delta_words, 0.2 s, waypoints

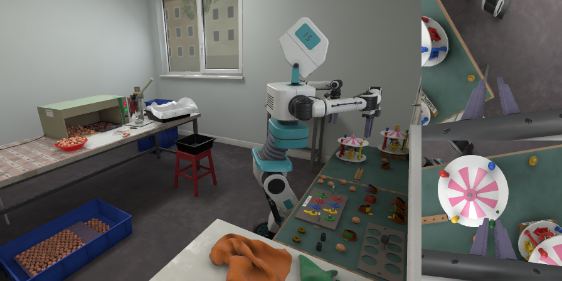R 935 522 1503, -1 100 0, 80 1 61, 14. L 838 506 1771, 0 100 0, -57 0 82, 26. Base. Camera 1448, -1 33 95, 100 4 0

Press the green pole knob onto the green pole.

R right 6 down 10 away 11 tipright 1 close 14 L right 0 tipaway 0 B500500500
